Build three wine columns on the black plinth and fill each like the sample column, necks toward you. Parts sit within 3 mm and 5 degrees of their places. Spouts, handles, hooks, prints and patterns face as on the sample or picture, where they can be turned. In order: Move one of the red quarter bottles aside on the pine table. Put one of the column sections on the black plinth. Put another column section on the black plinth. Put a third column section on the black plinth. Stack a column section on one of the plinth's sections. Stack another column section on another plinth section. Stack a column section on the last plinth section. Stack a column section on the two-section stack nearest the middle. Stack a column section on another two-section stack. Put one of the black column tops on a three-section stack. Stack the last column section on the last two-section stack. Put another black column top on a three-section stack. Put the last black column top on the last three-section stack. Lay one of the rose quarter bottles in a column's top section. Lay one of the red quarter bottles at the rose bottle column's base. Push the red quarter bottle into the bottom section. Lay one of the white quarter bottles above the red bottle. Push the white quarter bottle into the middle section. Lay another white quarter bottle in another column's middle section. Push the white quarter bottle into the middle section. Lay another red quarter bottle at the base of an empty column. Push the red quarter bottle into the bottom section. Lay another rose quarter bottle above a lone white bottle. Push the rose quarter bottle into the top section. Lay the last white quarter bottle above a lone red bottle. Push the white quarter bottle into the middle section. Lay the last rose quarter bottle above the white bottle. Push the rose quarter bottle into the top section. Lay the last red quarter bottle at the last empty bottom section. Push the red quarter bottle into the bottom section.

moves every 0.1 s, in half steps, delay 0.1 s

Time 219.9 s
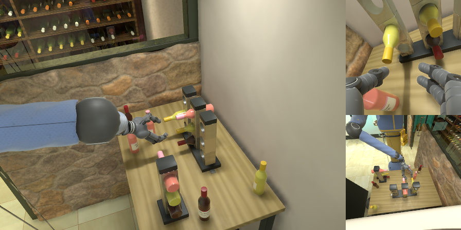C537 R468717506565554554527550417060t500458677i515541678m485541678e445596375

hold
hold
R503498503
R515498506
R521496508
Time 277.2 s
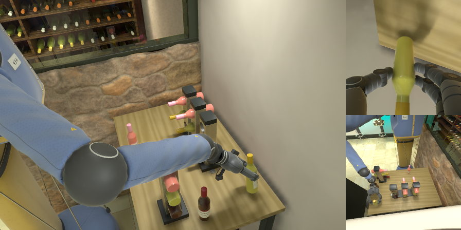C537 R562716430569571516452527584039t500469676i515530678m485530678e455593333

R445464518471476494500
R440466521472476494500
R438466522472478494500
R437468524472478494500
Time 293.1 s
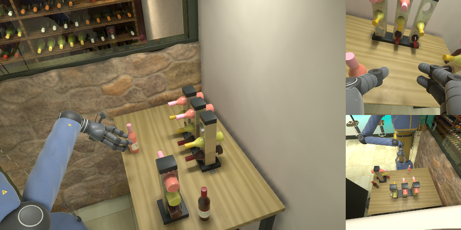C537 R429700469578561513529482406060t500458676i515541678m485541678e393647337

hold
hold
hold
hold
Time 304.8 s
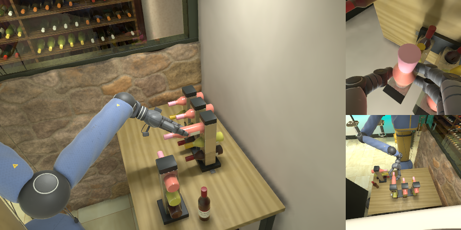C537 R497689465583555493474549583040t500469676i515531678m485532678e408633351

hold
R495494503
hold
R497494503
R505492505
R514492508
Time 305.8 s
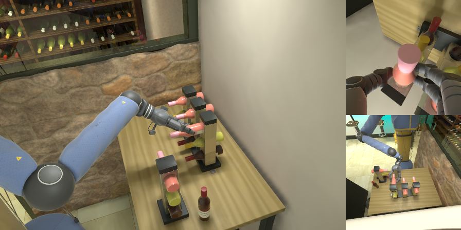C537 R506689468584555494474550583040t500469676i515531678m485532678e412628355

R527492509
R517494507
hold
hold
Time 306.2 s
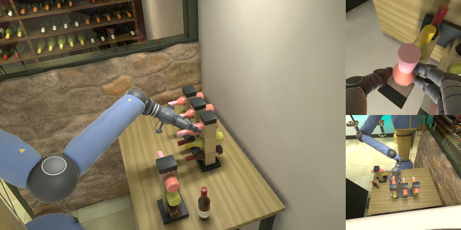C537 R511689469584554494474550583040t500469676i515531678m485532678e414625357

R495494503
hold
hold
hold
R496496501498500499500t500510497i500492498m500491497e505490503
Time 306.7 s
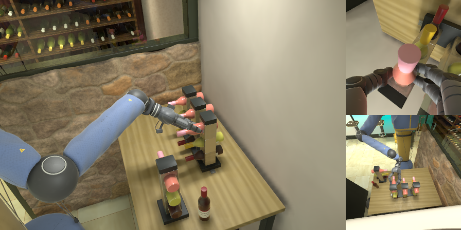C537 R511689470584554494474549583040t500469676i515531678m485532678e414625357

R496498501t500499500i500499500m500499500
Rt500499500i500501500m500501500
Rt500498500i500502500m500502500
Rt500497500i500503500m500504500
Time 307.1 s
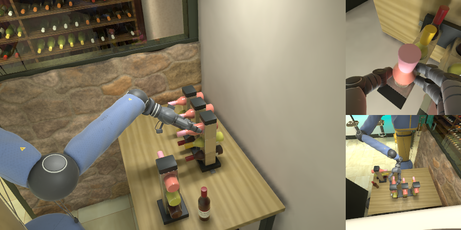C537 R511689469584554494474550582044t500467676i515533678m485534678e415625358

Rt500491500i500508500m500508500
Ri500508500m500506500
Ri500505500
R498498501
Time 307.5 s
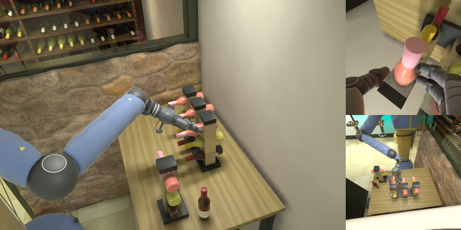C537 R511689469584554494474550582059t500459676i515541678m485541678e415624358

hold
hold
hold
R475496493
R450496487
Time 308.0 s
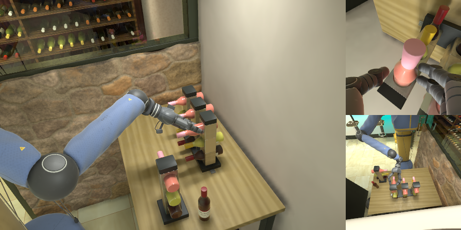C537 R510689469584554494474550582060t500458676i515541678m485541678e414625357

R427498481
R417498478
R420500481500500500500
R433500486
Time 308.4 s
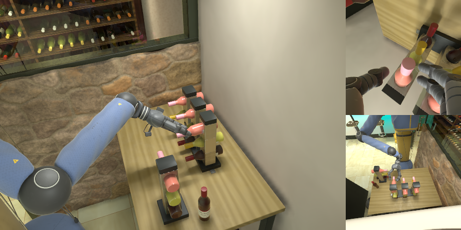C537 R495690465584554494473550583060t500458676i515541678m485541678e407633349

R444502493
R450508501
R457514513
R465518524
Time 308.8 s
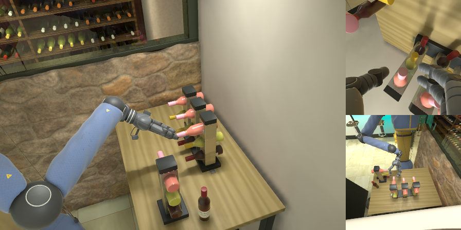C537 R483691463584555494473550583060t500458676i515541678m485541678e403640347

R475520533
R487518532
R495510519
R496502507
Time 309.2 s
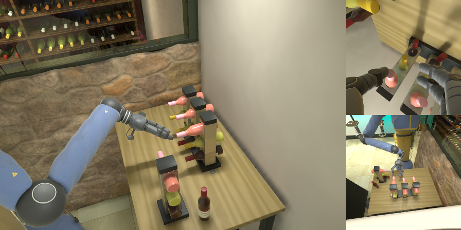C537 R479696470584554494474550583060t500458676i515541678m485541678e404641352

hold
hold
R505498503
R514500508
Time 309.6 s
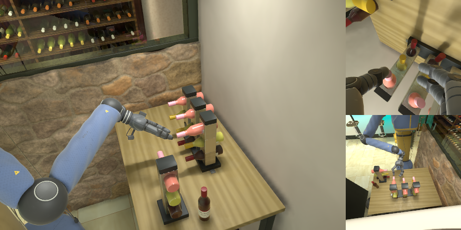C537 R479696470584554494473550583060t500458676i515541678m485541678e404641352

R518496509
R516494508
R517492507
R517490507
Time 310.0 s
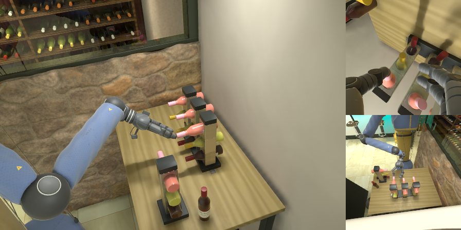C537 R484696471584554494474550583060t500458676i515541678m485541678e407639354

R516490508
R516492508
R514494508e514478510
R511496507t500499501
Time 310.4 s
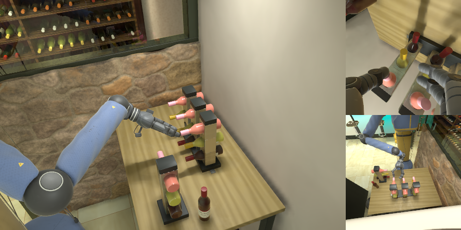C537 R488695472584554494474550583060t500458676i515541678m485541678e409636357

R507496504
R503496503
R499496502
R499496502
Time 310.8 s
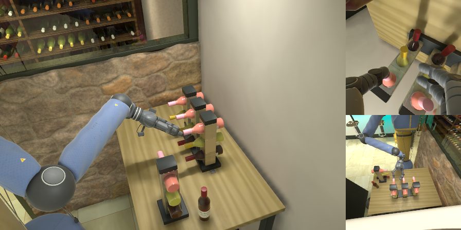C537 R490695473584554494474550583061t500457677i515541678m485541678e410635357

hold
hold
hold
R482496497502502501500t500494499i500506500m500506500
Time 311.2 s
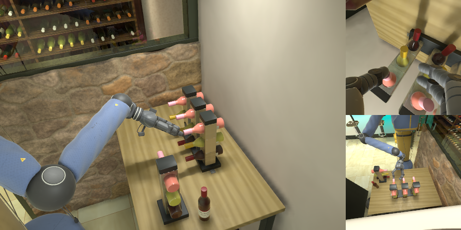C537 R490695473584554494474550583061t500457677i515541678m485541678e410635357

R467496493504502499500t500492499
R459496489511506497500t500495500
R460490487518512496500t500499500
R457486482524516494500
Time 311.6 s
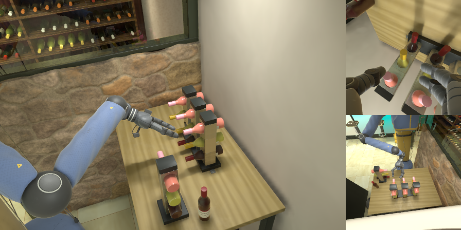C537 R483695471584554494478543588073t500451677i515546678m485546678e405639353

R459476477530516489500
R464468472530516487500
R473464468528516487500
R486462467529514485500
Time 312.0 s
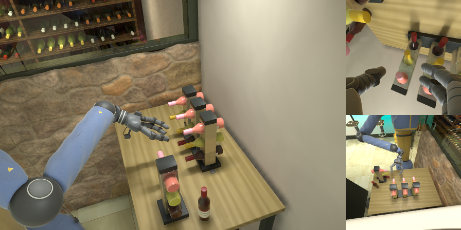C537 R476689464588548495493523597073t500451677i515546678m485546678e407629344

R498460468529512485500e539384486
R513460466528512487500e533394494
R523464469525510490500e525406498
R533468467525510492500e518406494
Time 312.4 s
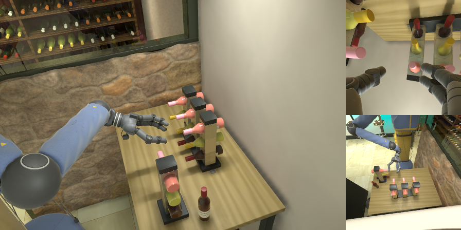C537 R478681457592539497502502600073t500451677i515546678m485546678e415603343

R547470465530512496500e513408491
R560474462534514497500
R570476463533516500500
R573482466532516504500
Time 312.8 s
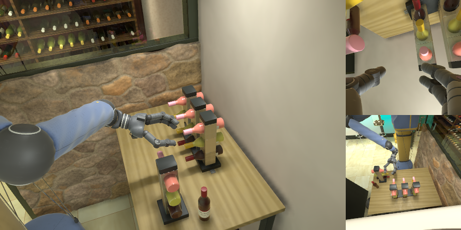C537 R491675449593536497512477597073t500451677i515546678m485546678e417587340

R570492463533514507500
R566492468531514508500e480520468
R562496471530516512500e480540474
R555500471529518514500e481550478
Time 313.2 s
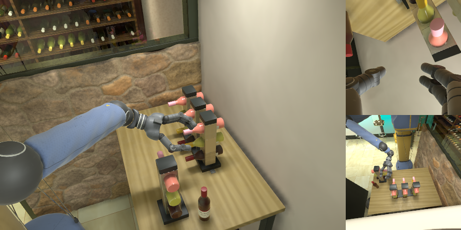C537 R507675441590544495526456586073t500451677i515546678m485546678e412594333

R549500472527518515500e485546488
R543502470526518517500e489536495
R535504470524520519500
R529506470522522518500
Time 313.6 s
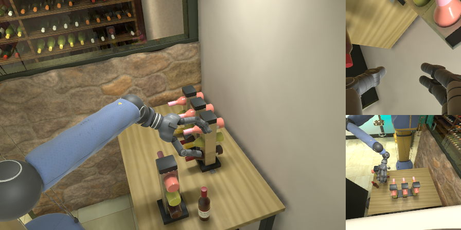C537 R517677434582556493544445571073t500451677i515546678m485546678e409603332

R522506473520522520500
R518508472519522522500
R512510472517524523500
R508510471517526523500e515504531
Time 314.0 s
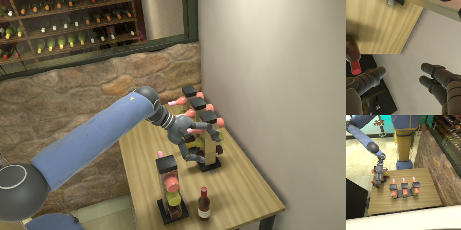C537 R522680427571570490563444553073t500451677i515547678m485546678e410607336

R505508474515526523500e520488532
R503508474512526524500e522486535
R499510473510526523500
R496512474508528523500e520494541
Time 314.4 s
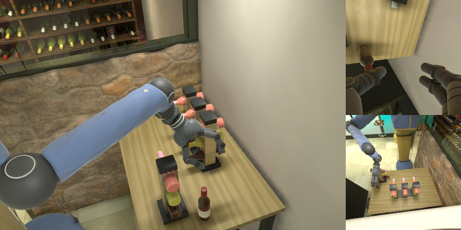C537 R522684421555583486581452533073t500451677i515547678m485546678e414605342

R495512474508528525500e526470542
R492512475506528524500e528454543
R491512473504528524500e528452545
R488512474504530524500e528456551
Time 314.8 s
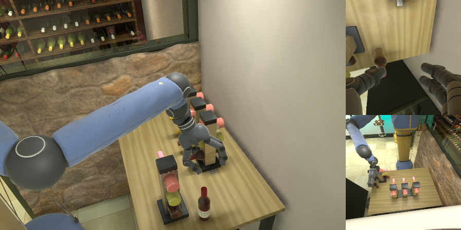C537 R521688414535592481593467512073t500451677i515547678m485546678e419597350

R488512474502530523500e528458557
R489516472500528525500e528458565
R486516474498528524500e530456576
R484516475498528524500e526456581
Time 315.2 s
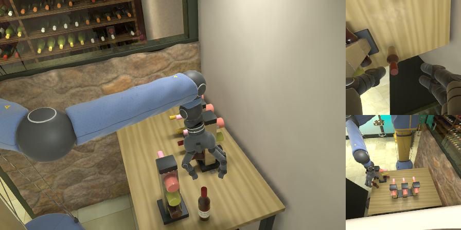C537 R518693408513596476598484491073t500451677i515547678m485546678e425586361

R483516477496528522500e527466592
R485516477495524519500e522476595
R488516484494516515500e515496585
R492510492496510509500e508510564
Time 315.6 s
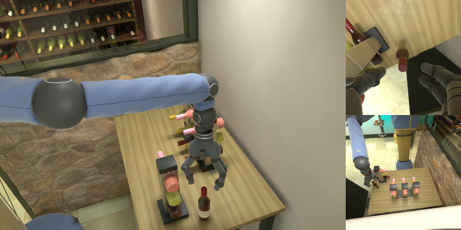C537 R515697403494596473596498474073t500451677i515547678m485546678e429579377

R495504497e507514543
hold
hold
hold
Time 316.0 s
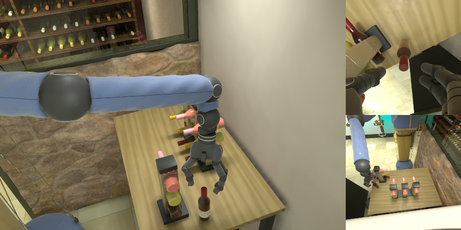C537 R515698403492596472596500472073t500451677i515547678m485546678e430580380

hold
R495518503t500503500i500497500m500497500e502514525
R494540500t500505500i500495500m500495500e504520532
R494556500500502500500t500505500i500495500m500495500e502526540
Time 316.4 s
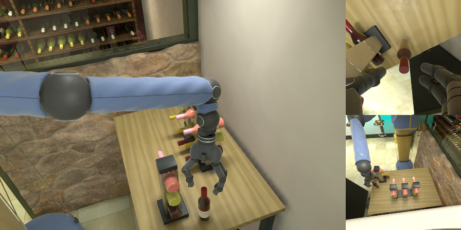C537 R515703403492596472596500472068t500454677i515544678m485544678e430580382

R496564501t500505500i500495500m500495500e501538544
R496564501t500505500i500495500m500495500
R494560500t500505500i500495500m500495500
R496548501t500505500i500495500m500495500
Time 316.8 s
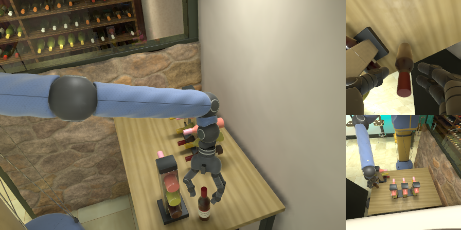C537 R515718403491596472596500471056t500460677i515539678m485538678e430588388

R496534499t500505500i500495500m500495500
R496520501t500505500i500495500m500495500
R495510503t500505500i500495500m500495500
R495502503t500505500i500495500m500495500
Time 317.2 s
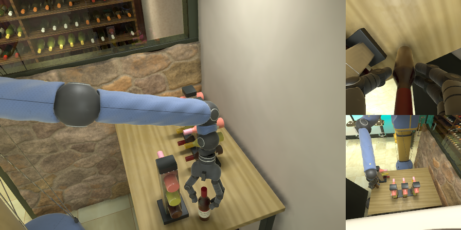C537 R515724403491596472596500471044t500466677i515533678m485533678e430593390

R496498501t500505500i500495500m500494500
Rt500503499i500498499m500497499
Rt500511497i500492498m500492498
Rt500518494i500487496m500486496
Rt500520493i500485496m500484495
R496494501500498500500t500521493i500484496m500483495
R496482501500494500500
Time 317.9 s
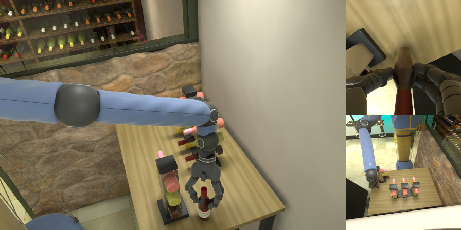C537 R515724403492596472596500471038t500469676i515530678m485530678e429593390

R496472501501488502500
R496466499502480507500
R494470500502472509500
R495470503504468509500
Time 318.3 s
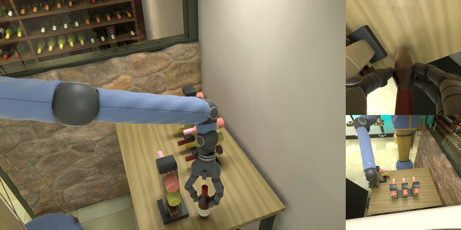C537 R515720403492596473599503483038t500469676i515530678m485530678e430589388

R497470503504464509500e502484515
R496472501504464509500e503484513
R496474501504464509500e501490511
R495474503504464509500e501490511
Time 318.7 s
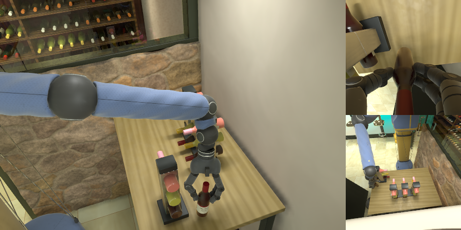C537 R515716403493596473599510510038t500469676i515530678m485530678e430582386

R495474503504464509500e501488513
R497472503504464509500
R497472503504464509500
R495472505502464507500
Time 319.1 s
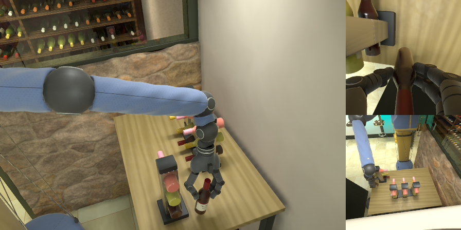C537 R515712403493596474591516538038t500469676i515530678m485530678e430577385

R497472505502466507500
R495474503504466509500
R497472503504464509500
R497472505504464507500e501502498
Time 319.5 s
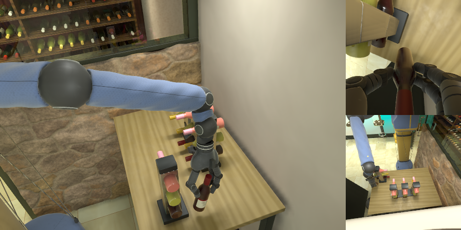C537 R515707404495597475576520561038t500469676i515530678m485530678e430572383

R494472507504464507500e501500496
R495474505504464507500e501490504
R496472509504464507500
R496470509502464507500e501502498
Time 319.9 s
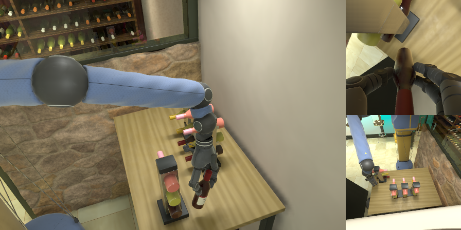C537 R515703405496597477555521581038t500469676i515530678m485530678e429567380

R494472509502464507500e500508492
R496474507505464505500e499498496
R497470510505464505500e499486502
R494472513505462505500e499490502
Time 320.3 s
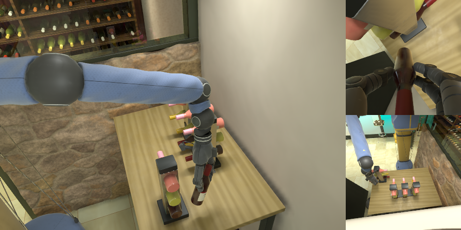C537 R514699406498598479529521593038t500469676i515530678m485530678e429564376

R494470515505462505500e498500491
R492472514505464503500e499502489
R494470515506464502500
R492470521506464502500
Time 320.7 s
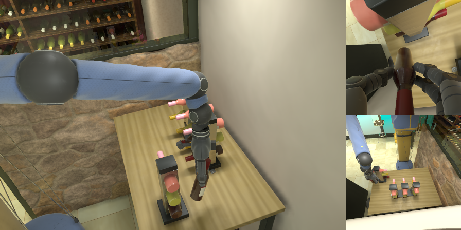C537 R514694409501598482501518598038t500469676i515530678m485530678e427561371

R489470524506464502500e496500484
R487472527507464498500e495506474
R484474529509464496500
R480474536510464494500
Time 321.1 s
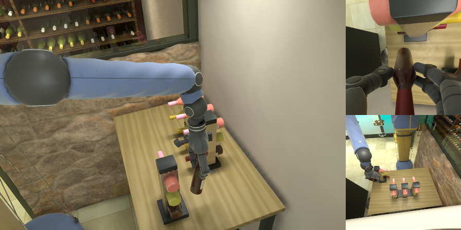C537 R512689415506599488473513595038t500469676i515530678m485530678e425558364

R474476543511466490500
R468482551512468487500
R461486554514468485500
R455492552512468485500
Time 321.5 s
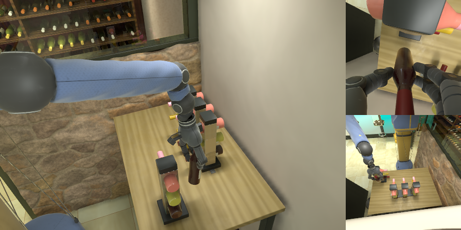C537 R507686425516599499450509586038t500469676i515530678m485530678e421555353

R452498549511470482500
R450500549509470482500e483532448
R448502546507468481500
R447504544503468480500
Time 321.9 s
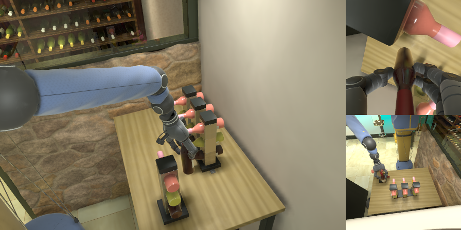C537 R498687436528595511432512573038t500469676i515530678m485530678e418559343

R447506544501468480500t500520494i500483495
R448508542501470480500
R448508540500470477500e492514481
R450510539498470477500e495510488
